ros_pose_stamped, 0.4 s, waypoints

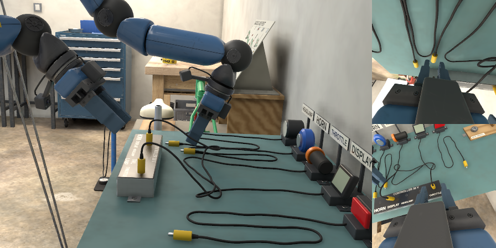R 342 -167 1000, 73 -9 -67, -12 -99 0, 36. L 490 79 905, -41 4 -91, -10 -100 0, 24. Base. Camera 456 -947 1201, 1 97 -25, 100 0 4
right_pose: {position: {x: 0.3422, y: -0.1665, z: 1.0000}, orientation: {x: 0.913, y: -0.056, z: 0.404, w: 0.027}}
right_gripper: {position: 0.0361}
left_pose: {position: {x: 0.4901, y: 0.0786, z: 0.9046}, orientation: {x: -0.977, y: 0.047, z: 0.208, w: 0.011}}
left_gripper: {position: 0.0241}
base: {forward: 0.0000, left: 0.0000, turn_left: 0.000}

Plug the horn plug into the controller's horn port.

right_pose: {position: {x: 0.3772, y: -0.2088, z: 1.0192}, orientation: {x: 0.959, y: -0.055, z: 0.279, w: 0.021}}
left_pose: {position: {x: 0.4894, y: 0.0791, z: 0.8817}, orientation: {x: -0.975, y: 0.047, z: 0.215, w: 0.010}}
base: {forward: 0.0001, left: 0.0001, turn_left: 0.000}
